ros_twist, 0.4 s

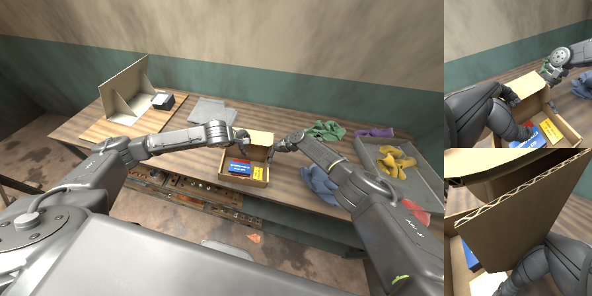R 568 -77 864, -52 30 -80, 76 59 -27, 81, tips 18 -14 101, 18 89 104, 3 89 105, -10 90 102, -24 88 86. L 497 13 1018, -2 -45 -89, -100 6 -1, 46, tips 13 -10 104, 17 -68 105, 3 -68 105, -11 -68 102, -23 -71 92. Base. Head 15 53. Camera 125 19 1488, 59 15 -80, 25 -97 0

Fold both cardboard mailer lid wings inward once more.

right_twist: {linear: {x: 0.037, y: -0.057, z: 0.057}, angular: {x: -0.01, y: 0.00, z: 0.01}}
right_gripper: {position: 0.066}
right_thumb: {thumb_x: 0.003, thumb_y: 0.004, thumb_z: 0.003}
right_index: {index_x: 0.000, index_y: -0.023, index_z: 0.001}
right_middle: {middle_x: 0.000, middle_y: -0.042, middle_z: 0.000}
right_ring: {ring_x: 0.000, ring_y: -0.047, ring_z: 0.000}
right_little: {little_x: 0.001, little_y: -0.025, little_z: 0.012}
left_twist: {linear: {x: -0.099, y: 0.048, z: -0.006}, angular: {x: -0.24, y: -0.02, z: 0.01}}
left_gripper: {position: 0.030}
left_thumb: {thumb_x: 0.000, thumb_y: -0.013, thumb_z: 0.000}
left_index: {index_x: 0.000, index_y: 0.017, index_z: 0.000}
left_middle: {middle_x: 0.000, middle_y: 0.017, middle_z: 0.000}
left_ring: {ring_x: 0.000, ring_y: 0.024, ring_z: -0.001}
left_little: {little_x: 0.001, little_y: 0.016, little_z: 0.000}
cmd_vel: {linear: {x: 0.000, y: 0.000}, angular: {z: 0.000}}
head: {pan: 0.00, tilt: 0.00}
